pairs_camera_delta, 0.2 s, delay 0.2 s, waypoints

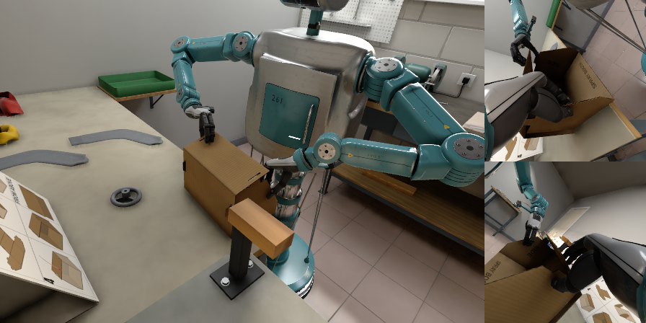R -113 -66 893, 16 98 -14, 37 -19 -91, 45, tips 15 18 124, 21 79 125, 4 76 125. L 73 92 807, -38 89 24, 73 45 -51, 0, tips 12 -38 124, 20 -49 124, 4 -52 124. Base. Camera 588, 9 -85 -52

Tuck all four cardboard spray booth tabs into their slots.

R: position x=+1 y=+8 z=+7 rotation rx=+1.4 ry=-0.6 rz=+0.1 grip=-15 thumb thumb_x=+0 thumb_y=+0 thumb_z=+0 index index_x=+2 index_y=-16 index_z=-1 middle middle_x=+0 middle_y=-1 middle_z=+0 | L: position x=+1 y=+9 z=+5 rotation rx=+0.5 ry=+0.4 rz=-0.4 grip=+1 thumb thumb_x=+6 thumb_y=-28 thumb_z=-13 index index_x=-1 index_y=+18 index_z=-9 middle middle_x=+1 middle_y=+6 middle_z=-4 | base forward=+0 left=+0 turn_left=+0.0
